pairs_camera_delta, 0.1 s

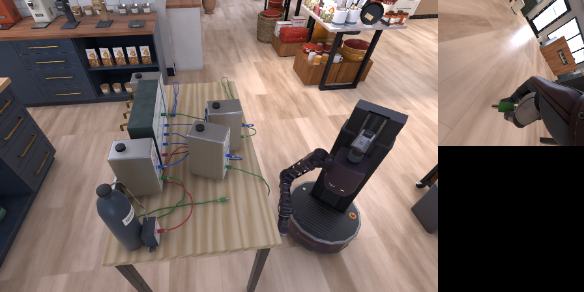R 394 563 1532, -21 69 69, 3 71 -70, 3, tips 8 28 103, 14 50 105, 6 38 53, -9 35 48, -18 35 43. Base. Camera 1830, 0 -70 -71

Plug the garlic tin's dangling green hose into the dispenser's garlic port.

position x=+0 y=-4 z=-3 grip=-3 thumb thumb_x=+8 thumb_y=+28 thumb_z=-13 index index_x=+5 index_y=-28 index_z=-15 middle middle_x=+0 middle_y=+0 middle_z=+0 ring ring_x=+0 ring_y=+0 ring_z=+0 little little_x=+0 little_y=+0 little_z=+0 | base forward=+0 left=+0 turn_left=+0.0
